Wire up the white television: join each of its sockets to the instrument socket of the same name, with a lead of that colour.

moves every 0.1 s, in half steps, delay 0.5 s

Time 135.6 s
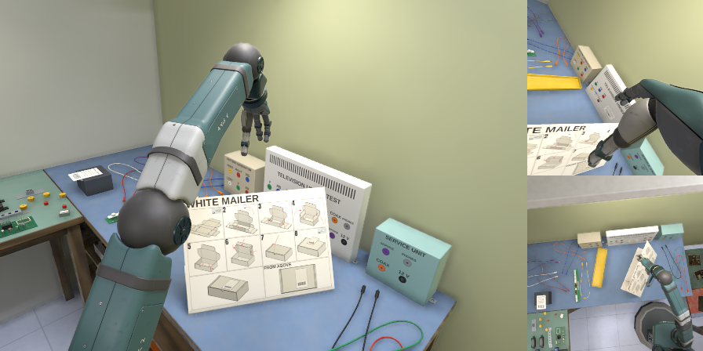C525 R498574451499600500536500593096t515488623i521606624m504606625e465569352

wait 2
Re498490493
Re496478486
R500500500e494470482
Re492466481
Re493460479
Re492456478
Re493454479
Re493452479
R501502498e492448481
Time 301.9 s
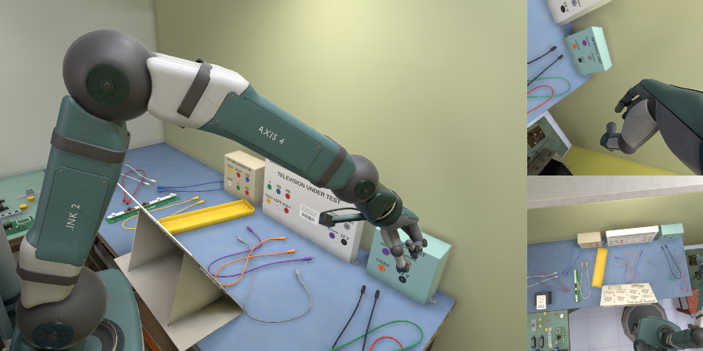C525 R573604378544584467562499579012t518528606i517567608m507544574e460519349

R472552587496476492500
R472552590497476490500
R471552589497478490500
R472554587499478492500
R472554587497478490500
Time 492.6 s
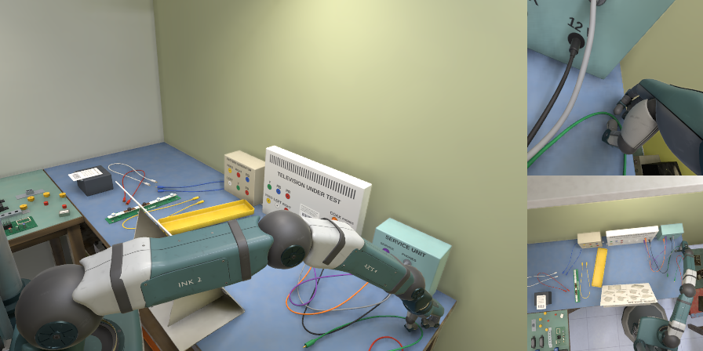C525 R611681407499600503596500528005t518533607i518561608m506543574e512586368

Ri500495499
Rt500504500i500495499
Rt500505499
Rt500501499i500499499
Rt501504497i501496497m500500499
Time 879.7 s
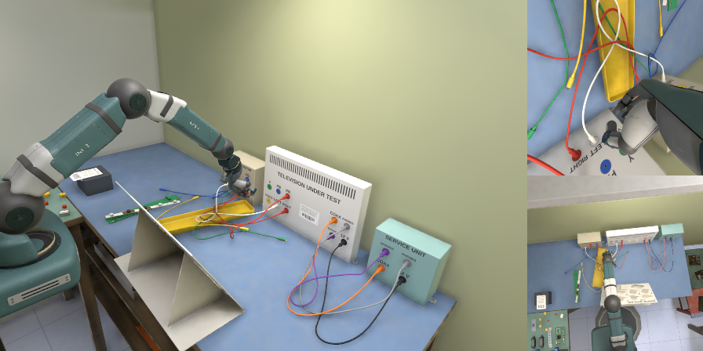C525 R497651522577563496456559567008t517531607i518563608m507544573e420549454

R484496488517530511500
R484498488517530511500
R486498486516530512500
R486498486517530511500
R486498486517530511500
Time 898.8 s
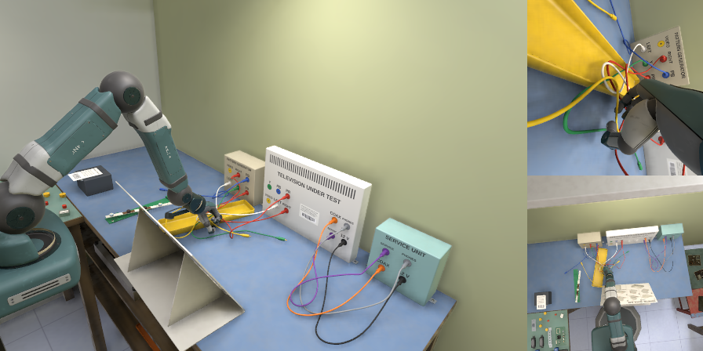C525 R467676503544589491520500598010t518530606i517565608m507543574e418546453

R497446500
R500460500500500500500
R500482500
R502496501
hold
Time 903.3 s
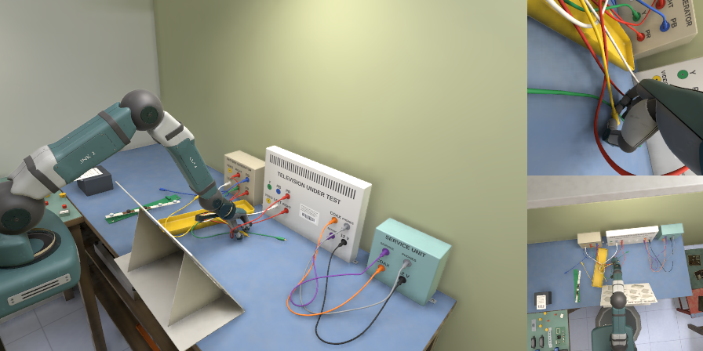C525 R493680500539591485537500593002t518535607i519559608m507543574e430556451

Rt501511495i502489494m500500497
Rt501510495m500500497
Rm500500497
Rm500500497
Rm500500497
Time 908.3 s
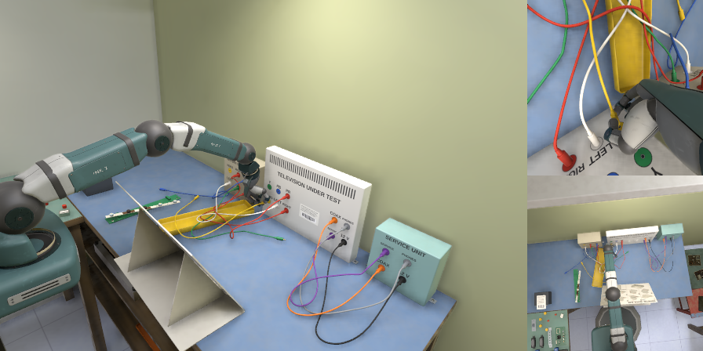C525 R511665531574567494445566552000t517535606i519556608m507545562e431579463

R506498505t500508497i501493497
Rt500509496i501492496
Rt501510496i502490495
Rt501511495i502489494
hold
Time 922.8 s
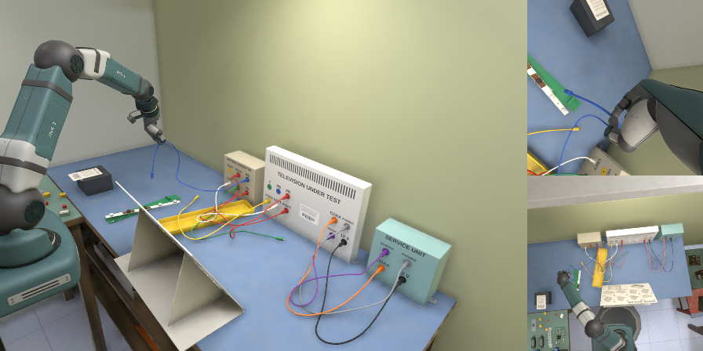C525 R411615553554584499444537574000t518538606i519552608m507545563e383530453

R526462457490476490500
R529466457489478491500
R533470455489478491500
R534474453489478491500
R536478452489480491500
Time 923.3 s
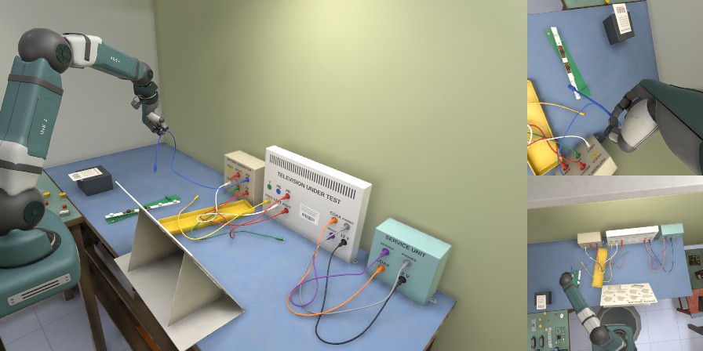C525 R417601542563578506433550556000t518538606i519552608m507545563e383524443

R537482450488480493500
R540484450489480494500
R542488449489482494500
R542490449489482494500
R542494449489482494500
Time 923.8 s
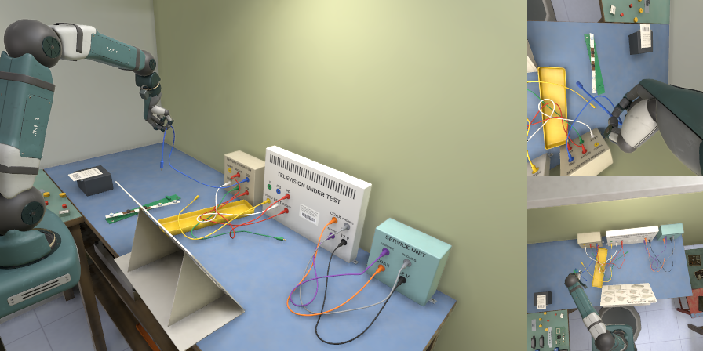C525 R425593530567573512428560535000t518538606i519551608m507545563e383520434

R544498451488482496500
R546502455488484499500
R548508456488484499500
R549512457488484499500
R553516458490484500500
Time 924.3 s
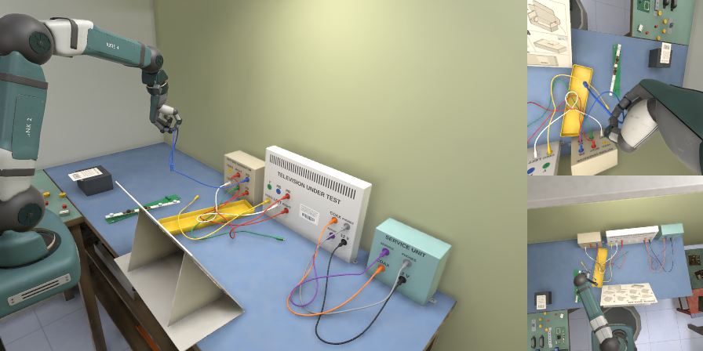C525 R436590517569570518427567516000t518538606i519551608m507545563e384518427

R554522461490484500500
R554528464489486501500
R556532468488486503500
R557538473490486503500
R555542479492486504500
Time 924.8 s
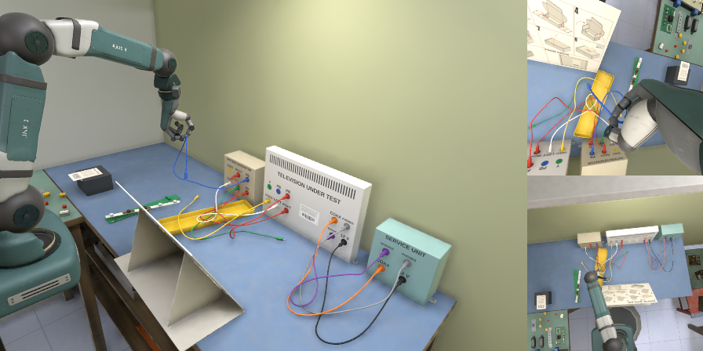C525 R448592505567571521428569497000t518538606i519551608m507545563e387518425

R551546484492486504500
R549548490492486504500
R545550498492486507500
R543550503493488505500
R539552508493488505500
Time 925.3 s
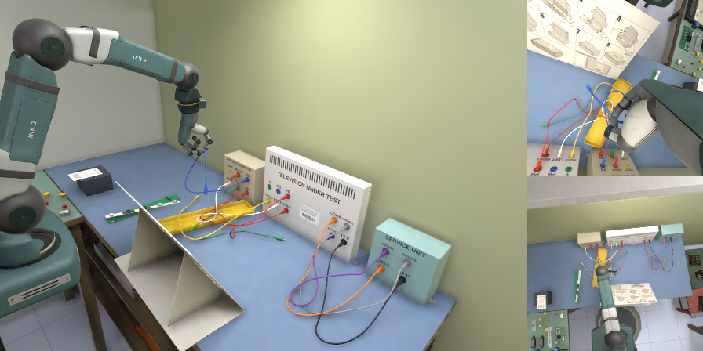C525 R463602497562575524428566480000t518538606i519551608m507545563e395521429

R534552512493488505500
R530550516496490505500
R527546521496490505500
R522542520496492505500
R519538518498494503500
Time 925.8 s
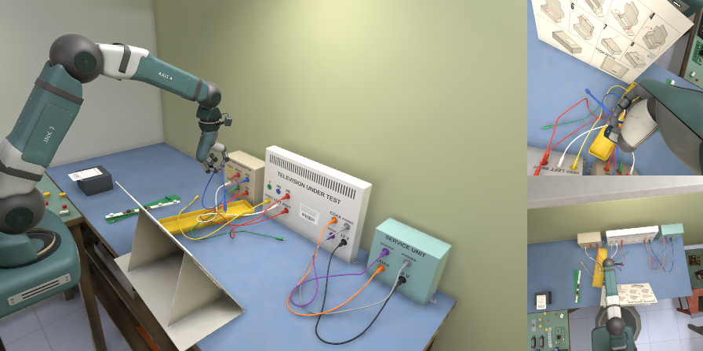C525 R475616497554580525428560466000t518538606i519551608m507545563e406528438

R516530515499494502500
R513524513499494502500
R510520510499496502500
R507516508499498502500
R505508504500498500500
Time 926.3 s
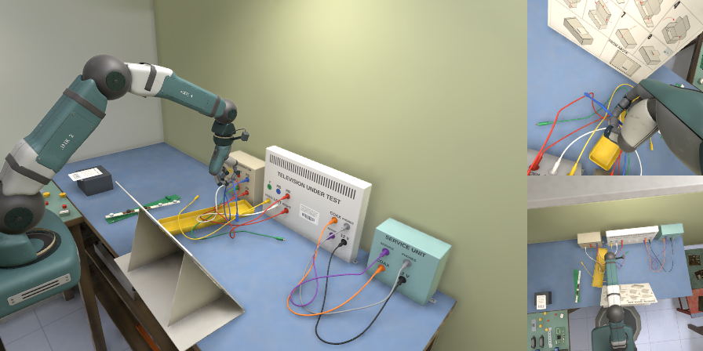C525 R482629502548584526428555457000t518538606i519551608m507545563e416538446

R503504502
hold
hold
hold
hold
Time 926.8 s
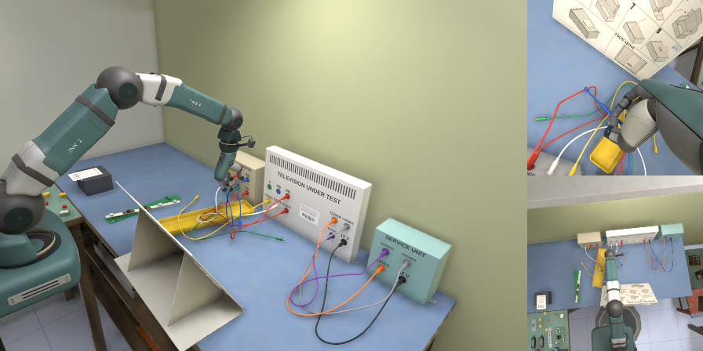C525 R484634505546585527429553454000t518538606i519551608m507545563e419543449

hold
R499500502
R499500504
R499500507499498502500
R498500509
R499500512500498500500
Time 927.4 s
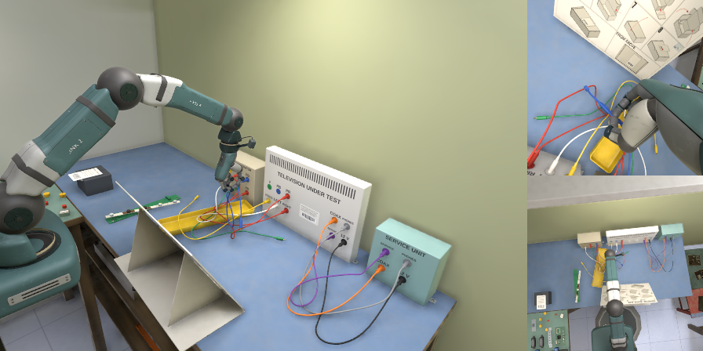C525 R485634505546584527429554454000t518538606i519551608m507545563e419543449

R499502514
R500506516500498500500
R503508515
R505508517500498500500
R505508517
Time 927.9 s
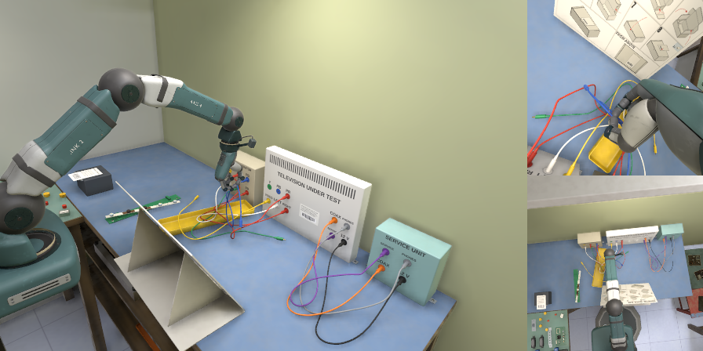C525 R484634507545585527429553453000t518538606i519551608m507545563e419545450

R504510514500498500500
R504510514
R506510512
R507510511
R506512505
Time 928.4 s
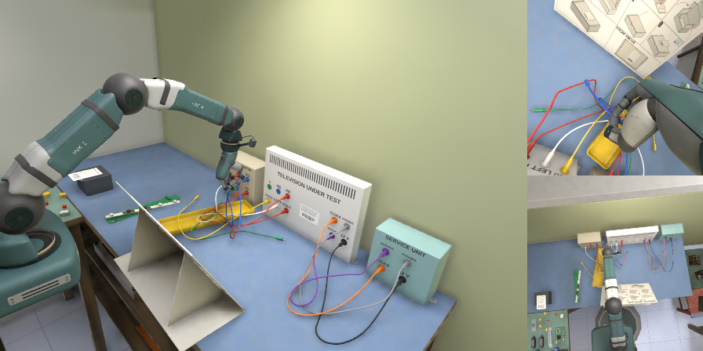C525 R485636511545585528430553452000t518538606i519551608m507545563e421549453

R505508504
R504506501
R503506502
hold
hold
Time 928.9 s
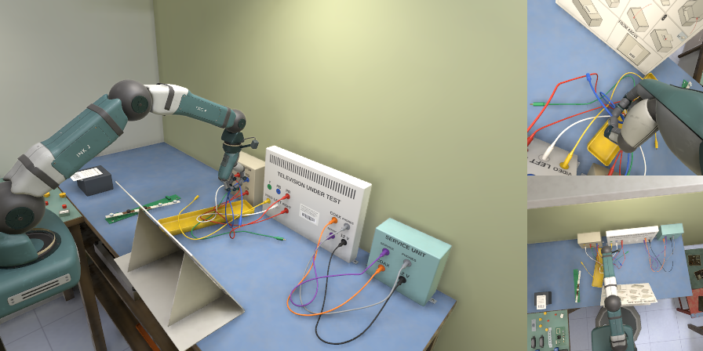C525 R486639514544585528430553451000t518538606i519551608m507545563e422553456

hold
R501500498
hold
hold
hold
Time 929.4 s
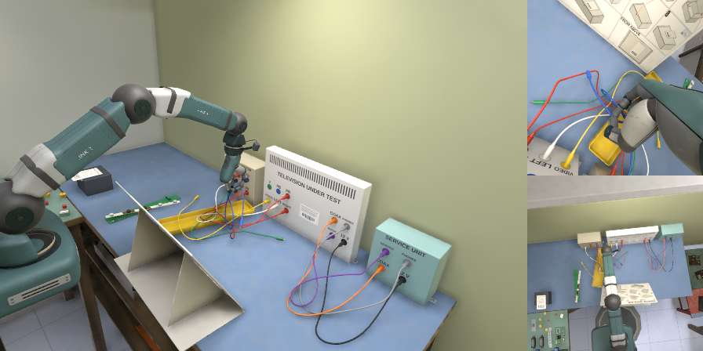C525 R487640515545585528430553451000t518538606i519551608m507545563e423554456

R497496500
R496492502
R492486501
R489480501
R484472500500498500500
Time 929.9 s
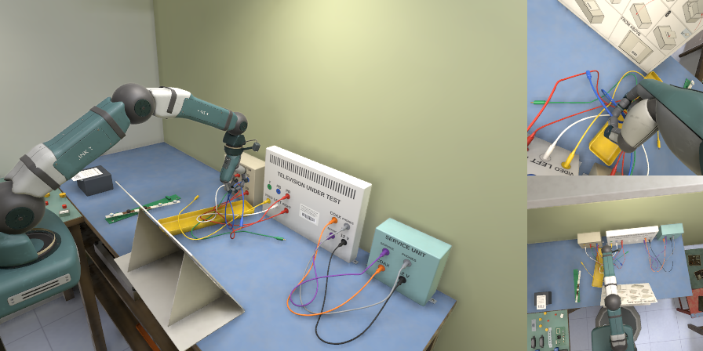C525 R487640515545585528430553451000t518538606i519551608m507545563e423554456

R480464502
R474460500
R467458500
R458454498501500498500
R452452496
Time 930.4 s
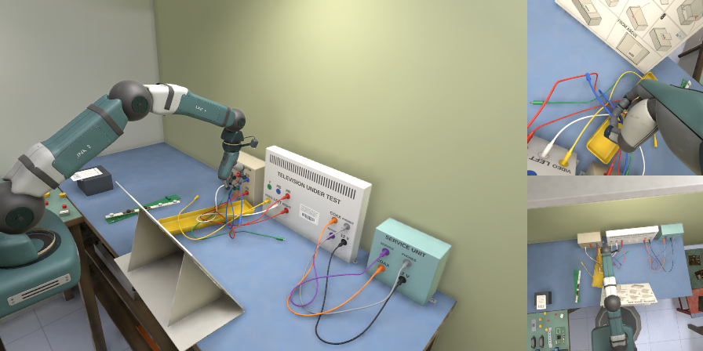C525 R485636515545585529431553451000t519538606i519551608m507545563e421551455

R447450493501502498500
R441450491501504498500
R436454488501504498500
R433458485502504497500
R431468484502506497500
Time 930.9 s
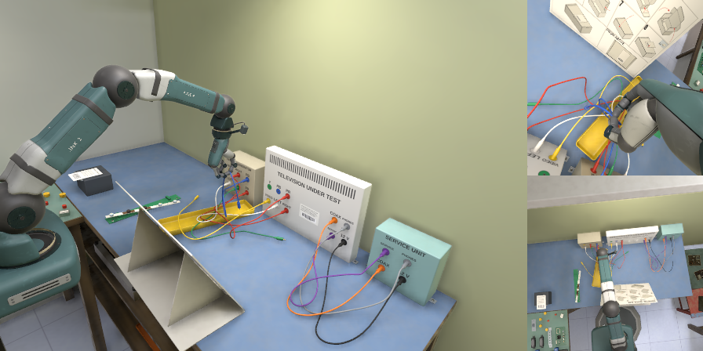C525 R475624515545584529431554451000t518538606i519551608m507545563e413541451

R430478483502506497500
R434490481502506497500
R438498479504506498500
R446508481504504498500
R454516484504502498500
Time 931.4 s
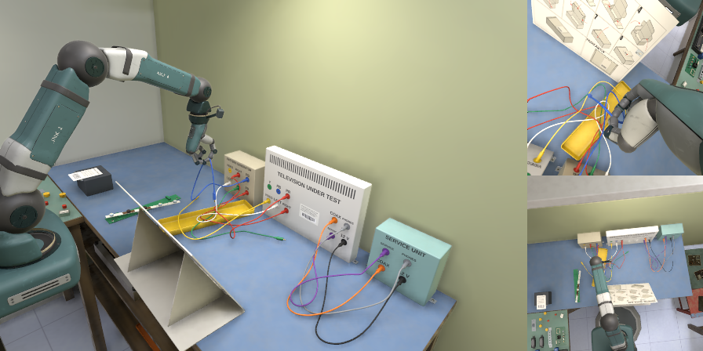C525 R457612512549582530431557456000t518538606i519551608m507545563e400528442

R464524487
R477530490
R491536495500498500500
R504538501
R518538504500496500500
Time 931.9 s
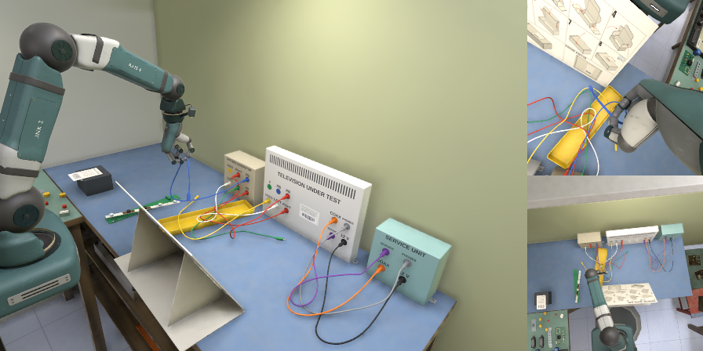C525 R441613507553579531431561461000t518538606i519551608m507545563e390521434

R528534507499494502500
R538530513496494502500
R548528517496492502500
R552524521496492502500
R555518521496492502500
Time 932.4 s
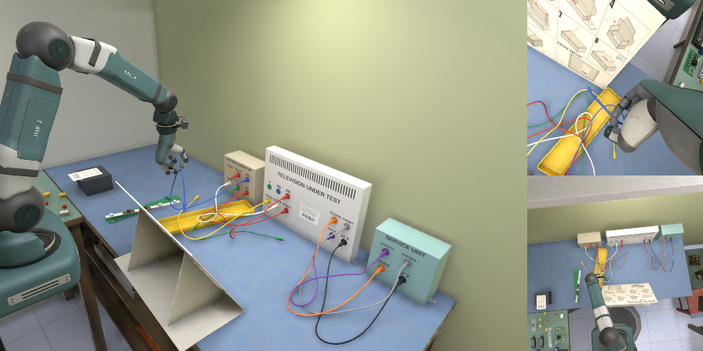C525 R440622506552579532432561460000t518538606i519551608m507545563e391522436

R554512519496490505500
R551508520496492505500
R545506518498492503500
R539506515498494503500
R533504513499494502500
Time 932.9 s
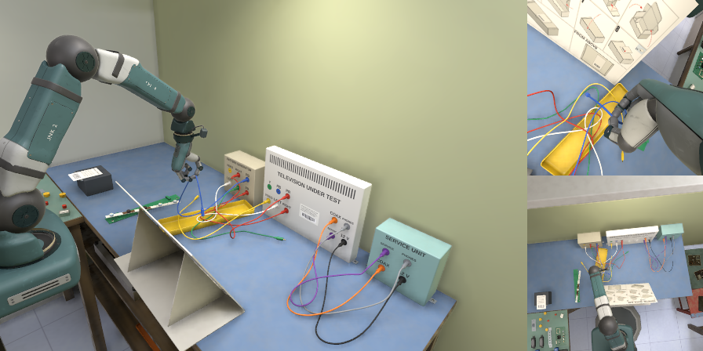C525 R452629511548582532433558453000t518538606i519551608m507545563e400529445

R527502511499494502500
R519502508
R513502506500498500500
R508500503
R503498502500500500500
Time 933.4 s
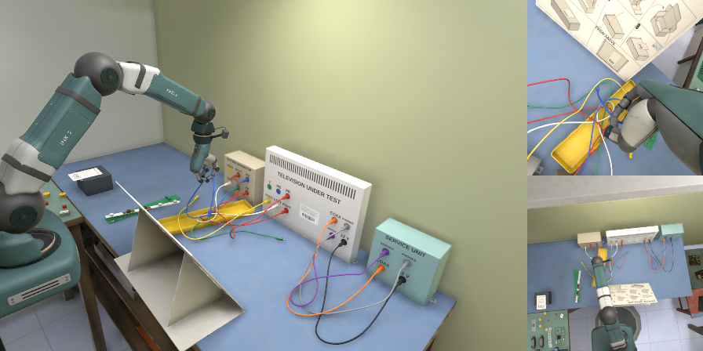C525 R464631515543584533435554446000t518538606i519551608m507545563e408537451

hold
hold
hold
hold
hold
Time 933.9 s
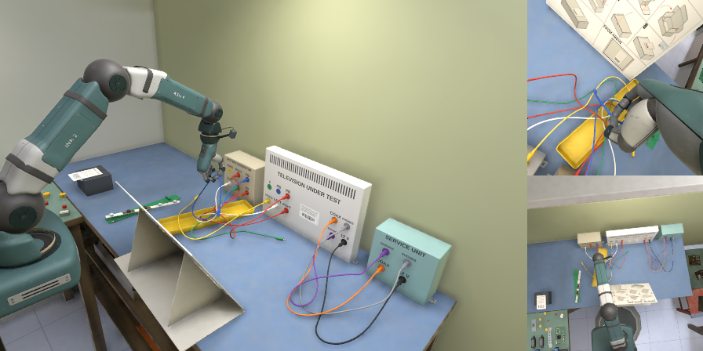C525 R467631517542585533436553445000t518538606i519551608m507545563e411540453

hold
hold
hold
hold
hold
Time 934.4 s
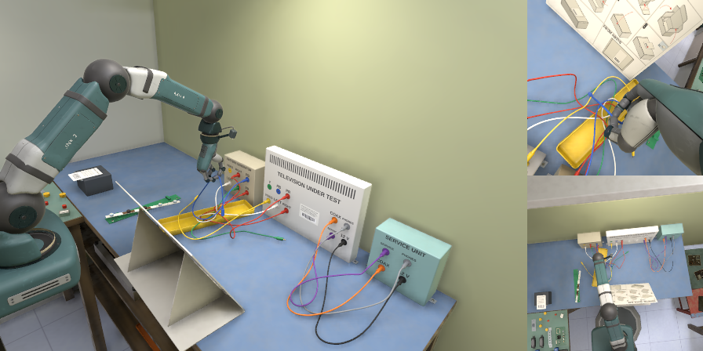C525 R467632517542585533436553445000t518538606i519551608m507545563e411540453

hold
hold
hold
R503502500
R506502499
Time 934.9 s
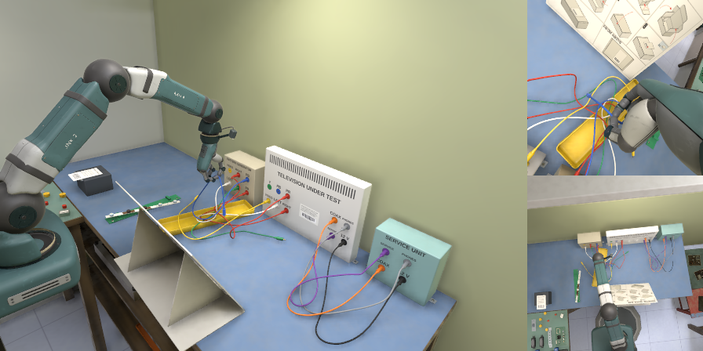C525 R467632517542585533436553445000t518538606i519551608m507545563e411540453

R510502500500502500500
R513504500
R517506498500502500500
R520506498500504500500
R524506499500504500500
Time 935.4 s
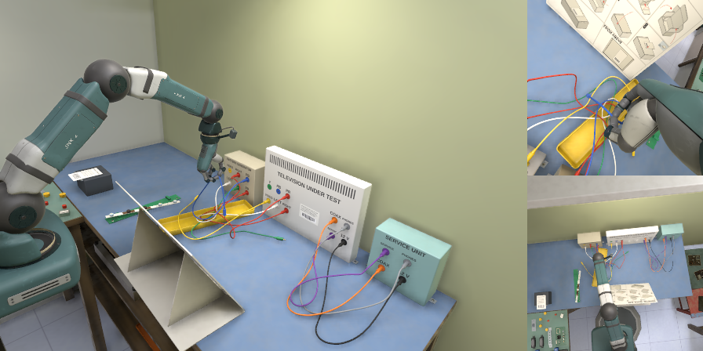C525 R468632517542585533436553445000t518538606i519551608m507545563e411540453

R528508500500504500500
R531512496500504500500
R531512496500506500500
R532512495
R531514494500504500500
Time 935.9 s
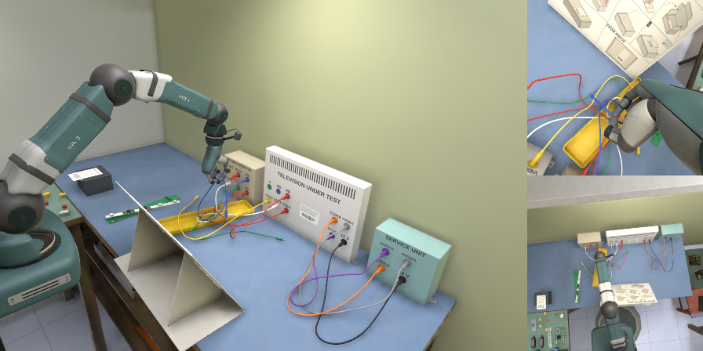C525 R473633516543585532434553447000t518538606i519551608m507545563e414543454

R528518494501504498500
R526518493501504498500
R521518489500504500500
R519518489500504500500
R515518491
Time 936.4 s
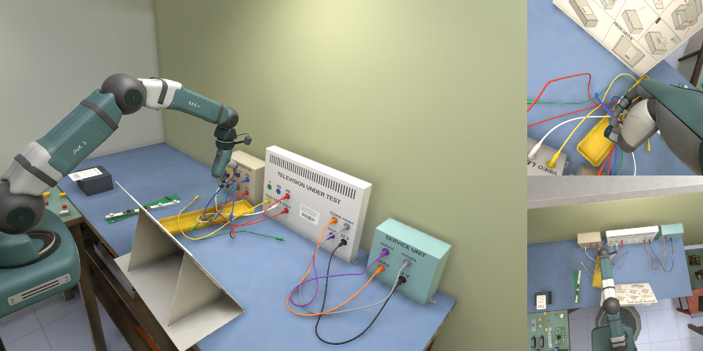C525 R482637515544585530432553449000t518538606i519551608m507545563e419549455

R512518491
R507518491
R505520491
R502520494
R500518497
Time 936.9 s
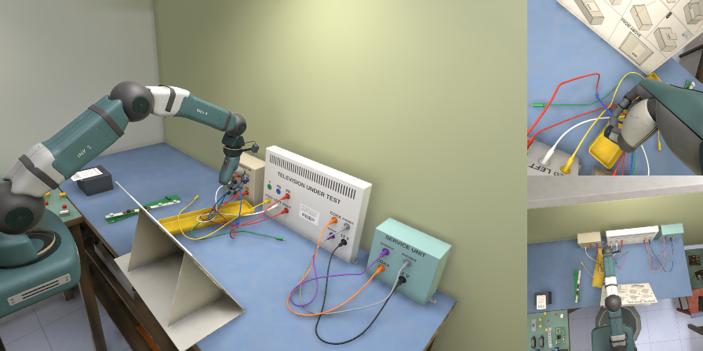C525 R487642512545585528430553452000t518538606i519551608m507545563e423553455

R494516501
R489516501500498500500
R485518503500496500500
R483516505500496500500
R479516507500496500500
